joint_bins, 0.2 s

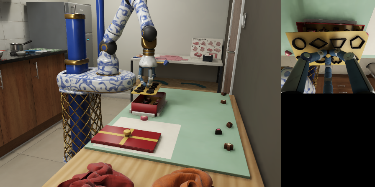R joints 3 26 -41 114 22 48 62, 388 -245 134, 0 0 -100, -47 -88 0, 8, tips 0 -12 146, 11 6 146, -10 6 146. Torso joints 506. Base. Camera 670 -1344 424, -27 92 -29, 96 28 2

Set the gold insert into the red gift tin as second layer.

133 130 129 131 132 124 126 0 128 128 128 128 128 128 128 128 128 128 128 128 128
